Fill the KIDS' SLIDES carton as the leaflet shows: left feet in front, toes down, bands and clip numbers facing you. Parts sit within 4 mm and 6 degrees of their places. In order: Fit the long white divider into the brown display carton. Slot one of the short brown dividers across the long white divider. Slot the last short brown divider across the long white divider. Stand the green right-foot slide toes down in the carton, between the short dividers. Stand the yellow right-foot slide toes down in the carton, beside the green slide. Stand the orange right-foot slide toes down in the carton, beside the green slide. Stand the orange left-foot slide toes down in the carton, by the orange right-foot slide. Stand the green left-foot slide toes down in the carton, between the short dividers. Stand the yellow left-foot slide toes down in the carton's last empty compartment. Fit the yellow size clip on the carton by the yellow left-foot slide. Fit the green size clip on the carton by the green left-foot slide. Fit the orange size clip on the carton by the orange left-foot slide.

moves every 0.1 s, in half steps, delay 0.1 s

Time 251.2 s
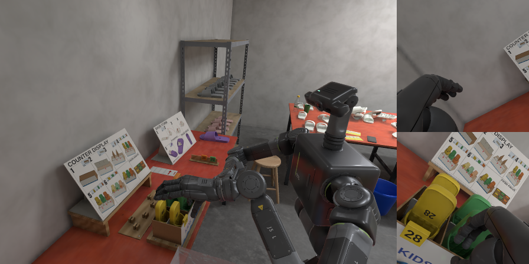C524 R498677460475597506410474536017t515530624i524563626m506563625r490540566l478539560e560650525 L484609378444582510581557486096t515512623i521394624m504394625r487393622l472396602e563632316

R536506607502514498500e552492579
R533508611503518496500e555490574
R529508612505520497500e556486570
R525510609505520497500e555484561
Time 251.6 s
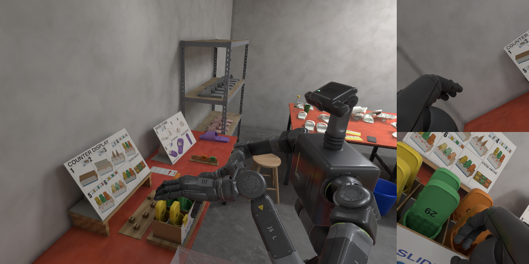C524 R505679483477597509414475545017t515530624i524563626m506563625r490540566l478539560e571648541 L484609377444582510581557486096t515512623i521394624m504394625r487393622l472396602e563632315

R523512611505524497500e552482555
R519514610507526497500e549482548
R517516610507528495500e544482539
R515516610507530495500e541482535
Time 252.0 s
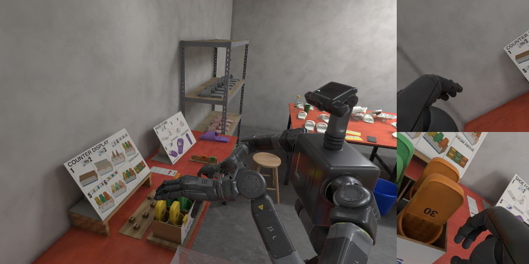C524 R510682506481597517423475558017t515530624i524563626m506563625r490540566l478539560e582644551 L484609378444582510581557486096t515512623i521394624m504394625r487393622l472396602e563632315

R513516609507532495500e536482530
R513518609507532495500e532484525
R513518609507534497500e529486521
R513518611507536497500e526488516
